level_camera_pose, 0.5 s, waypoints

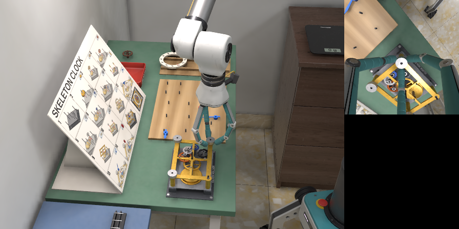R 89 876 924, 0 100 0, 21 0 -98, 23, tips 0 -18 199, 15 8 199, -16 9 199. Base. Camera 946, -1 65 76, 100 2 0
R522719481500600500521500402023t500500500i500500500m500500500 B500500500

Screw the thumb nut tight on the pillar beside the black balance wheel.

R522719481500600500599500483029t500497500i504502500m497502500
